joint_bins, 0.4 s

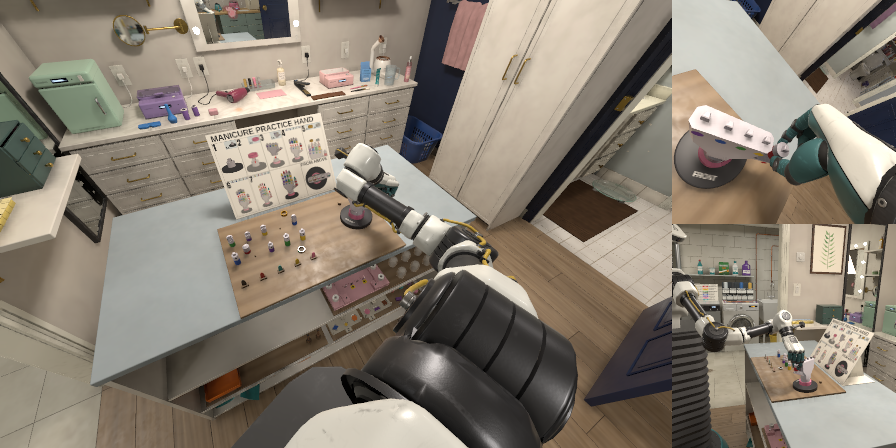R joints 6 54 93 17 -101 91, 365 -619 135, -3 0 -100, -8 -100 0, 6, tips 17 32 124, 17 61 125, 7 45 63, -10 43 56, -22 41 51. Torso joints 375. Base. Head -48 46. Camera 55 -66 677, 45 -51 -73, -74 -67 1

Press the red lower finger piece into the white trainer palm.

128 128 128 128 128 128 0 128 128 128 128 128 128 128 128 128 128 128 128 128 128 128 128 128 128 128 128 128
